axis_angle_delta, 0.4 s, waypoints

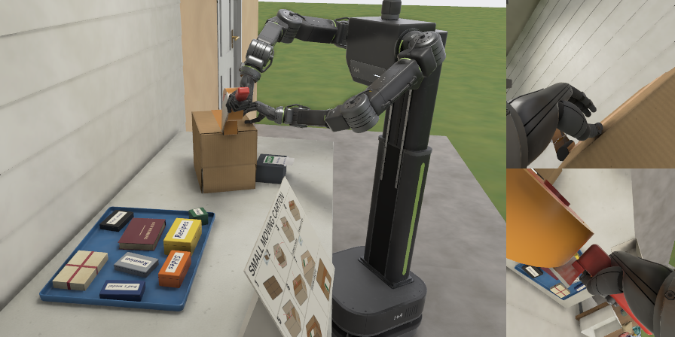R 706 57 369, 92 -3 -39, -34 43 -84, 0, tips 30 53 87, 16 27 65, 5 25 64, -7 22 63, -19 25 63. L 535 -166 257, 73 -43 -53, -46 27 -85, 20, tips 14 -23 104, 17 -56 105, 3 -56 105, -10 -56 102, -23 -58 92. Base. Camera 1218 1291 746, -41 -82 -40, -90 44 1

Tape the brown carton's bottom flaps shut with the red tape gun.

right position: 0.3 0.5 -1.4; rotation: 0.95 -0.32 -0.01 0.9; gripper: 0.0; thumb: -0.2 1.1 -0.8; index: 0.1 1.0 -1.8; middle: 0.0 1.4 -1.7; ring: -0.1 1.2 -2.4; little: 0.0 0.9 -2.7
left position: 0.1 0.0 -0.6; rotation: 0.94 0.33 0.11 0.4; gripper: 4.1; thumb: -0.3 2.0 0.1; index: 0.0 0.0 0.0; middle: 0.0 0.0 0.0
base: 0.0 0.0 0.0
